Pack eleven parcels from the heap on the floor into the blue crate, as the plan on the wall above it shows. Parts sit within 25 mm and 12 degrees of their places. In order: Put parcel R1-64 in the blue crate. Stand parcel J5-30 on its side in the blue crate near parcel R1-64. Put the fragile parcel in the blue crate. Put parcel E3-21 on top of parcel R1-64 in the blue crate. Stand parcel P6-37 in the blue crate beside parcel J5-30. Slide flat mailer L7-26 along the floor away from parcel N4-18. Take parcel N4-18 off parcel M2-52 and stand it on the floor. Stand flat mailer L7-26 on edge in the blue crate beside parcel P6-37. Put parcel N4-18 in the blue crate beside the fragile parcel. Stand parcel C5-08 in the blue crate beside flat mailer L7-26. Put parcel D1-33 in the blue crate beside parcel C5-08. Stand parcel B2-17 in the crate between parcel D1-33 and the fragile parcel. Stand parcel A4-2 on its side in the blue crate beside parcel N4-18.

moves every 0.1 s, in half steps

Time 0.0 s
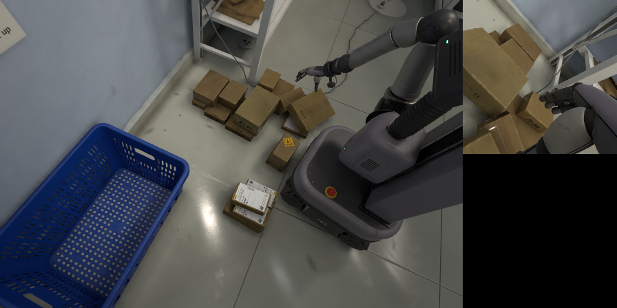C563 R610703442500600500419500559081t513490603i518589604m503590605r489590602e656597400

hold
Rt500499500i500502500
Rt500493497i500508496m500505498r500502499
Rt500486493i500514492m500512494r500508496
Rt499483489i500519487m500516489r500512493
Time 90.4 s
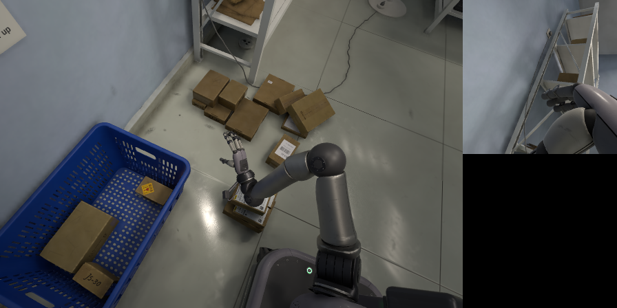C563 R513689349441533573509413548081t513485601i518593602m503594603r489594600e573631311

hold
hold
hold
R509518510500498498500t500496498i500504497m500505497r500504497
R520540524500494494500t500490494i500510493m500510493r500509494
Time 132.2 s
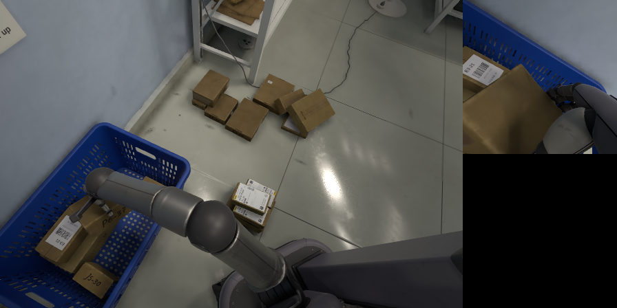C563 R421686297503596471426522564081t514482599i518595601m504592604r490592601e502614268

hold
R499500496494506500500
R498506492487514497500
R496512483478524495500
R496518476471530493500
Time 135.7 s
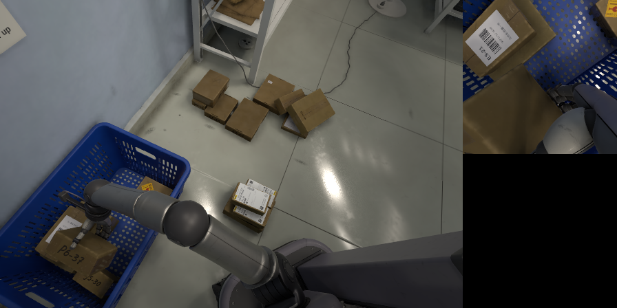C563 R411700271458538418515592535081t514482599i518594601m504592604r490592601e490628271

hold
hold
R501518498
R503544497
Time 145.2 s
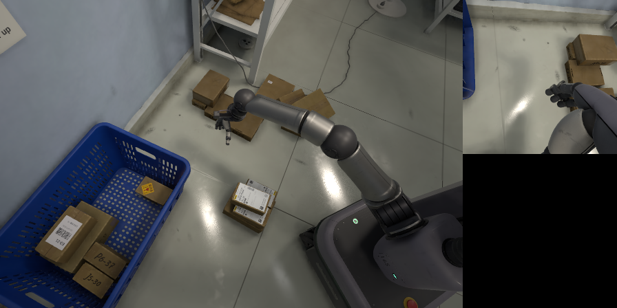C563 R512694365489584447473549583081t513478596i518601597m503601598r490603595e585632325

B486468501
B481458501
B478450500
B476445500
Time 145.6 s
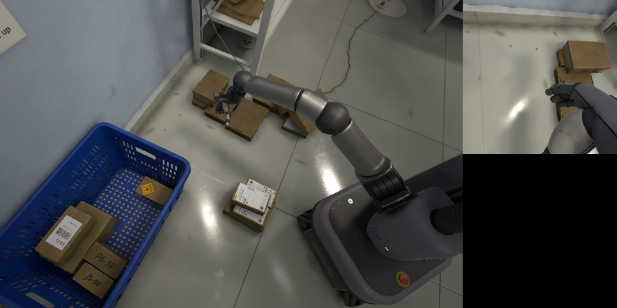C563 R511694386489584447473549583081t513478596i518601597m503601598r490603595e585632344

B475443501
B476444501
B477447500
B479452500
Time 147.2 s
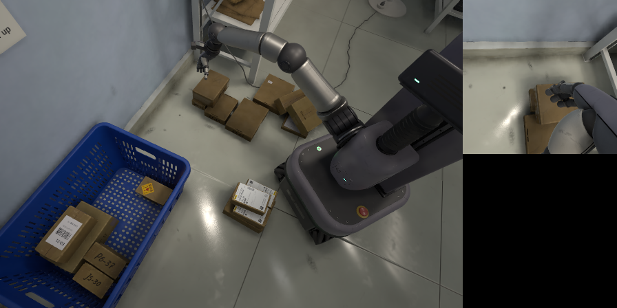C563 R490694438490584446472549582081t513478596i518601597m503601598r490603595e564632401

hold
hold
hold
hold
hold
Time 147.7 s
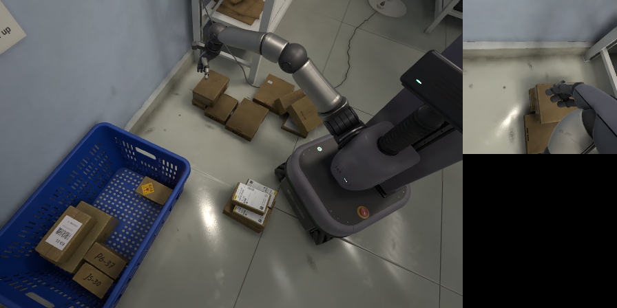C563 R491694438490584446472549583081t513478596i518601597m503601598r490603595e564632400

R510516514503506495500t500502502i500497503m500495504r500494504
R520538528506514492500t500511507i500490507m500488507r500488507
R529568548511524485500i500489507r500491505
R537588563514532482500t500505502i500497501m500499500
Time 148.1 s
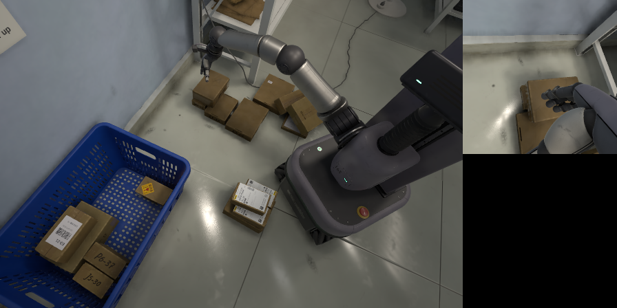C563 R493701443490586450482547586081t513486602i518592603m503591604r490593601e563634401

R545602571517538479500t500503501i500495502m500498501r500497501
R552606575519540479500t500503501
R558606574520542481500r500498501
R562606573520544481500
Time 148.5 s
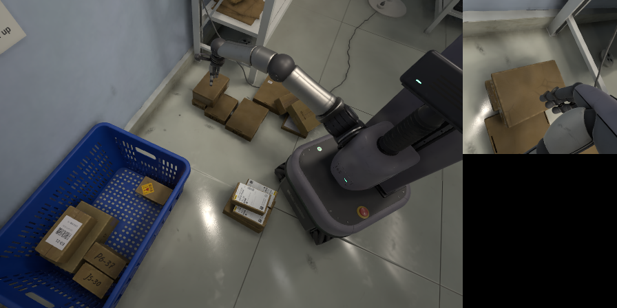C563 R502719456490592462507539592081t513489603i518589604m503590605r490590602e558644402

R567606570520544482500
R573606566521544484500
R575606559519542487500
R575602551518540489500
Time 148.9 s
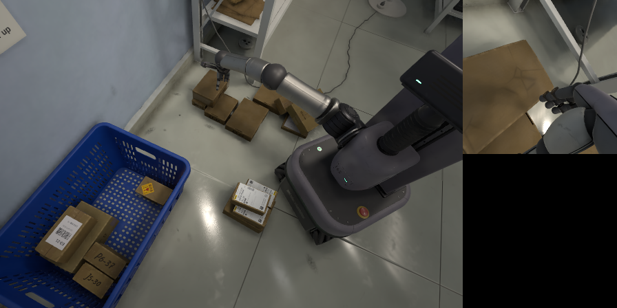C563 R513737467491596474533527590081t513490603i518589604m503590605r490590602e556656403

R564590540515534492500
R551572528511524495500
R531544517508514498500
hold
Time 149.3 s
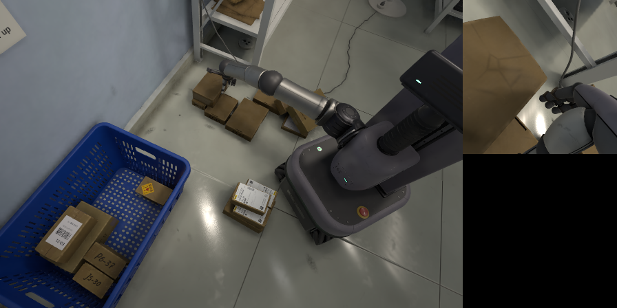C563 R521748472490598481545521587081t513490603i518589604m503590605r490590602e555665405

R507506502
R502500500500502500500
hold
hold
R500498500
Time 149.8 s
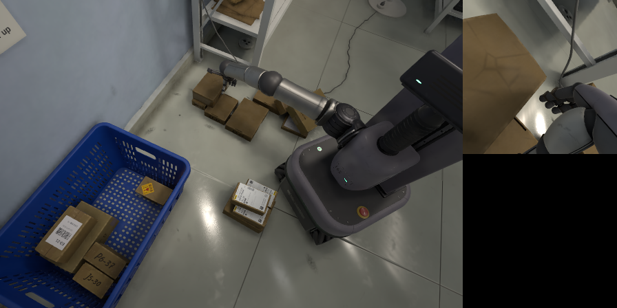C563 R521749472490598482546521586081t513490603i518589604m503590605r490590602e556666405

hold
hold
R499524496
R496552493
R496580491
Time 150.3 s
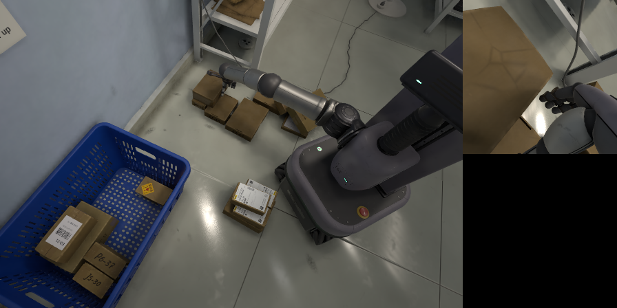C563 R521754471490598482546521586081t513490603i518589604m503590605r490590602e556669405

R495590489
R494578483
R490558478
R486534470
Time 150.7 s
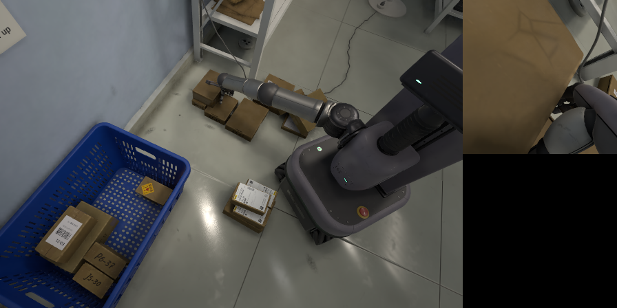C563 R519766468490598482546521586081t513490603i518589604m503590605r490590602e558681406

R483516465
R480504462
R477500456
R472500445
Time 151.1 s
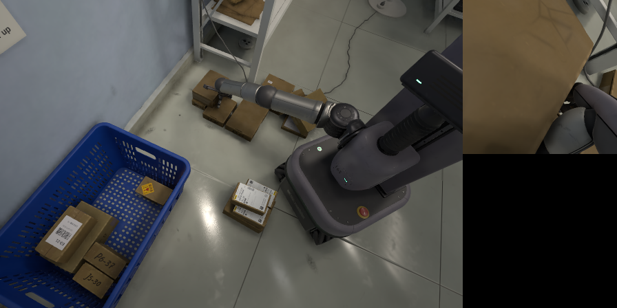C563 R516767463490598482546521586081t513490603i518591603m503591605r490590602e556682402

R465498435t500502500m500499500r500495500
R460498425t500506502i500495502m500497501
R457498420t500510503i499492503m500496501r500498501
R457498418t500511502r500497501
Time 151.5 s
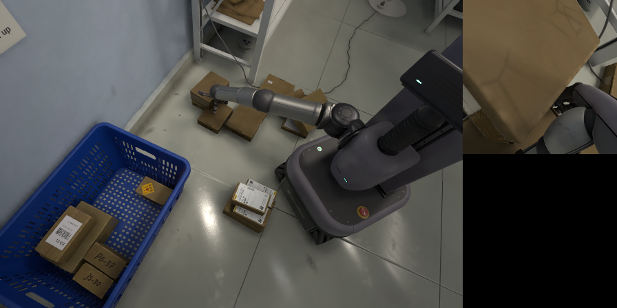C563 R510767451490598482546521586081t513493604i518589604m503588606r490587602e552679395

R457498418500498500500t500510502i500491503m500494500
R460500424t500506502i500494502m500496500r500499500
R464500431t500503501i500496501m500498500
R476500453t500501501i500498501
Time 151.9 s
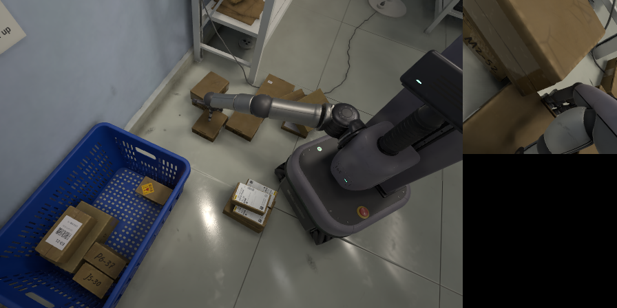C563 R504767439490598481546521586079t512494604i518586605m503585606r490586603e549678388

Rt500501500i500499500m500501500
Rt500501500
Rt501500500i500499500r500501500
Rt500499500
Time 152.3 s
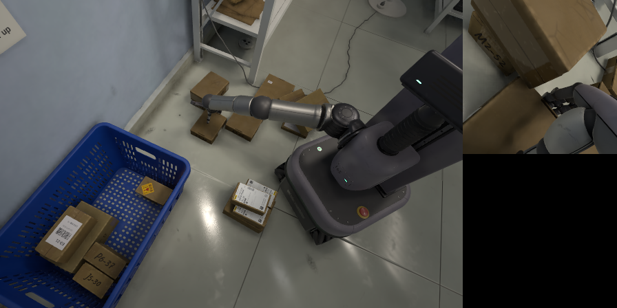C563 R503767437490598481546521587080t512493604i518586605m503586606r490586603e548678386

Rt500502501i500498501m500498500
R503490505t500498499i500503499m500503499r500504500
R510474514502502500500
R513452519500502500500t500502501i500498501m500498500r500501500
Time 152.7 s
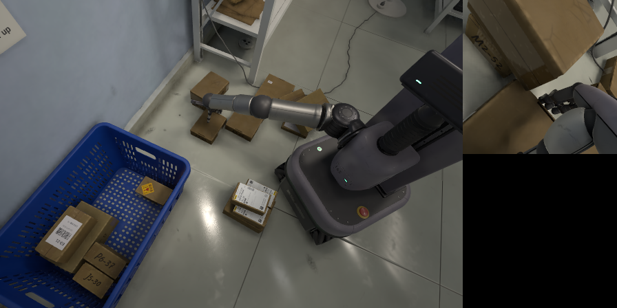C563 R504765438490598482546521586081t512492604i518586605m503588605r490590602e548677386

R512430515499502502500t500498500i500503499m500502500r500500499
R507426504491502506500t501497499
R502434491483504515500r500501500
R495450479475506523500
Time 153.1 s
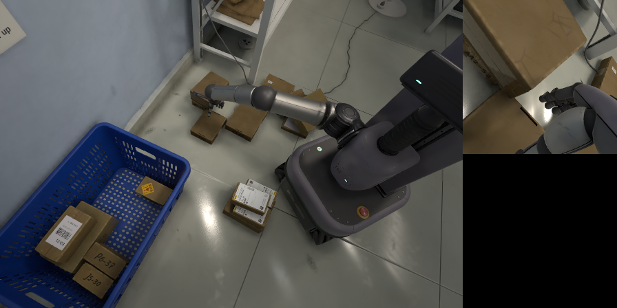C563 R504755439485596476546528584081t513489603i518589604m503589605r490590602e547665387

R488464468468510529500
R482476463465510534500
R476484463466512536500
R472488464466512537500
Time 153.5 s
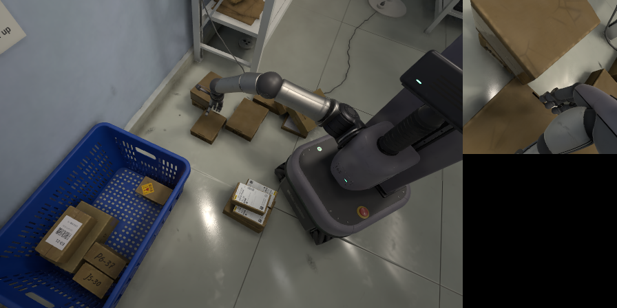C563 R501751433466585461544551574081t513489603i518589604m503589605r490590602e551655392

R469488467467512539500
R465488470469512541500
R463488474471514540500
R459490477473516542500
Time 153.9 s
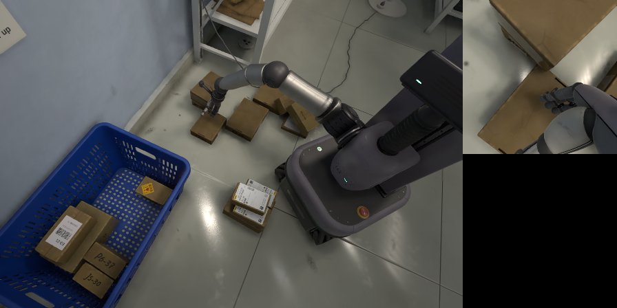C563 R494749427446568450534572560081t513489603i518589604m503589605r490590602e556651401

R458490480473518542500
R461492483473520542500
R462492487475520541500
R464494488475524539500
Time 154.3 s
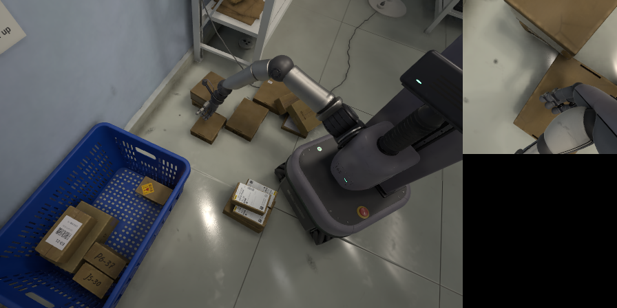C563 R487747425427545449522586546081t513489603i518589604m503589605r490590602e562653411

R469496491477526539500
R476496494476528537500
R483498496478532535500
R489498499481530530500
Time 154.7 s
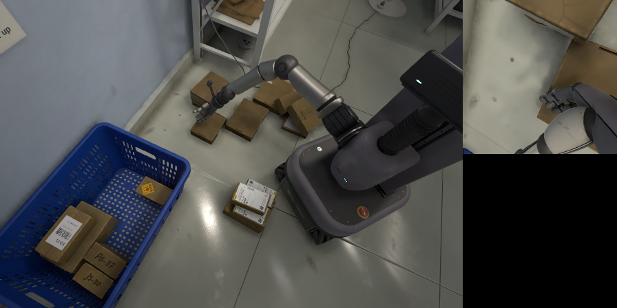C563 R483746424412523458509595531081t513489603i518589604m503589605r490590602e570661422

R496498501485524520500
R501496504489516515500
R503496505492512510500
R503498503494512508500
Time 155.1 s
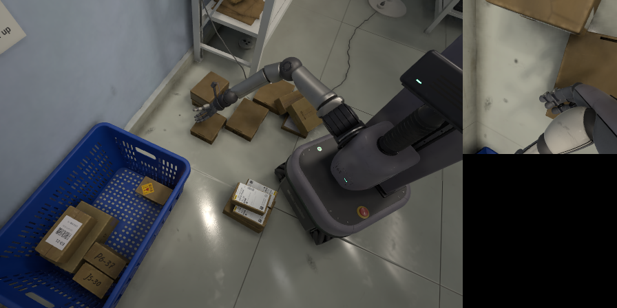C563 R482746425407512466504597524081t513489603i518589604m503589605r490590602e578668427

R503504497493510506500
R503504497493510506500
R508500508492516508500
R519496518488528511500
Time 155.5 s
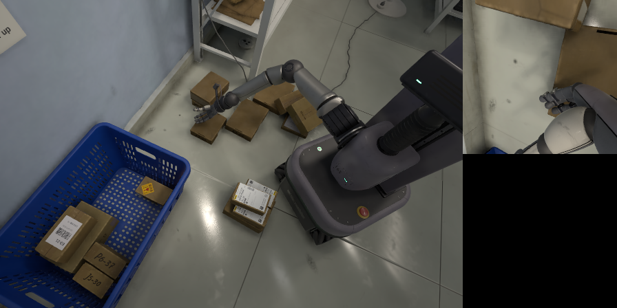C563 R483746425404507472502598520081t513489603i518589604m503589605r490590602e581672429

R532496529485538512500
R544494536481544513500
R556496542480546511500e593566518
R566500549483548506500e594560511
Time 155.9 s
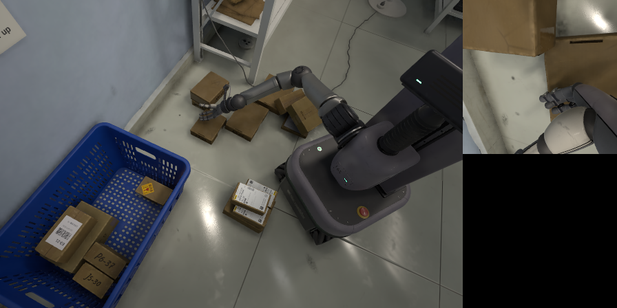C563 R490746432400500496499600510081t513489603i518589604m503589605r490590602e595683433

R574504557484548504500
R582510562485550500500
R587516567487550497500
R589522574490550494500
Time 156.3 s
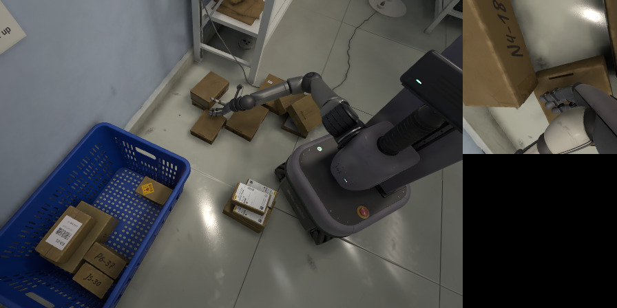C563 R503748443403501524501600502081t513489603i518589604m503589605r490590602e609691434

R588526579492550492500
R586528579492550492500
R578528573494546491500
R567524561496540493500
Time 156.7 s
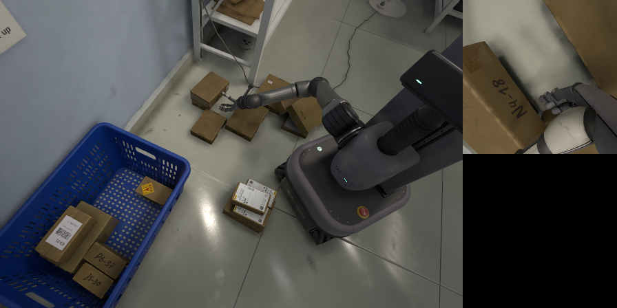C563 R517753456413507548506600497081t513489603i518589604m503589605r490590602e619696432

R548516543499528494500
R529510526
R513504511500508498500
hold
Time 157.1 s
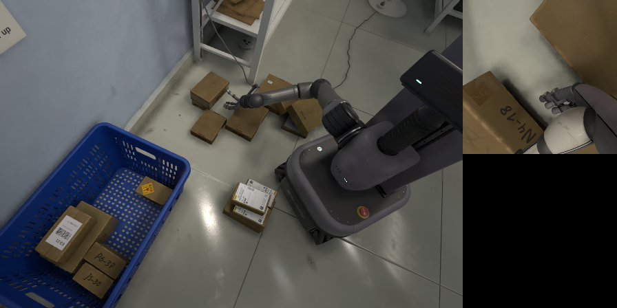C563 R522755461418509557507600495081t513489603i518589604m503589605r490590602e622697431

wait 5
R498500499
hold
hold
hold
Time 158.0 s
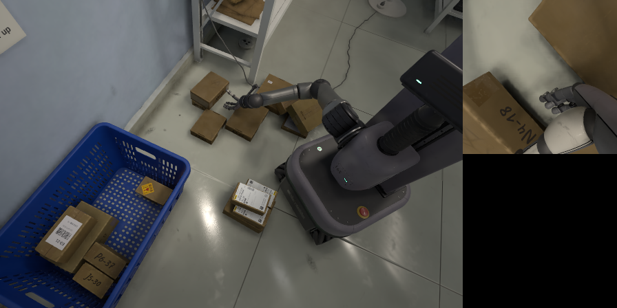C563 R522755461418509557507600495081t513489603i518589604m503589605r490590602e622698431

R485508512i500501500m500501500r500501499
R468516527500498500500
R454520537
R450518538
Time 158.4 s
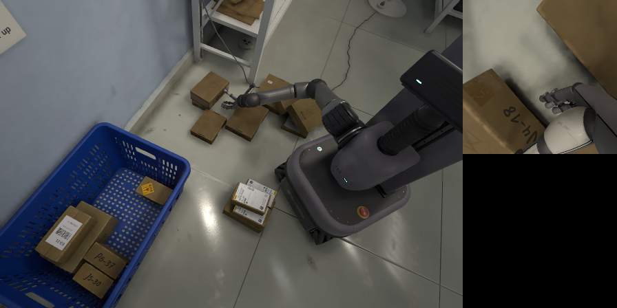C563 R518757464418509557507600495081t513489603i518589604m503590605r490591601e617698431

R451512535
R458506531
R472500521
R485498512
